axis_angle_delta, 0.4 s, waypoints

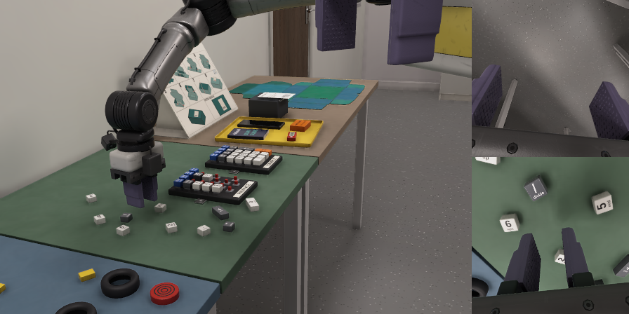R 523 -328 820, -1 0 -100, -83 -55 0, 26. L 402 200 1155, 0 0 -100, 0 -100 0, 94. Camera 677 563 1207, -35 -88 -33, -92 38 -4

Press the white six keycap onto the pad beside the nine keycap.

right position: 4.1 2.7 -2.4; rotation: -0.11 -0.14 -0.98 2.5
left position: 0.0 0.0 -0.1
